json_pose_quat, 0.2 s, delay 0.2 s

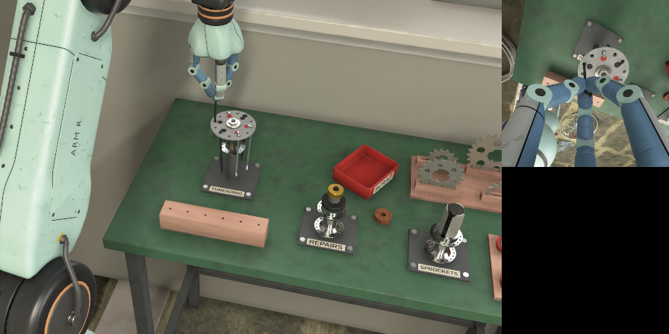R 448 -268 214, 0 0 -100, -42 -91 0, 0, tips 0 -7 146, 6 4 147, -8 4 147. Camera -463 -165 872, 72 -14 -68, -15 -99 4
{"arm": {"position": [0.448, -0.268, 0.214], "rotation": [0.001, 0.977, -0.213, -0.001], "gripper": 0.000, "thumb": [0.000, -0.007, 0.146], "index": [0.006, 0.004, 0.147], "middle": [-0.008, 0.004, 0.147]}}

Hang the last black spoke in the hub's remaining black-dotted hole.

{"arm": {"position": [0.449, -0.267, 0.165], "rotation": [0.001, 0.977, -0.213, 0.000], "thumb": [0.000, -0.003, 0.144], "index": [0.001, 0.002, 0.144], "middle": [-0.002, 0.001, 0.143]}}
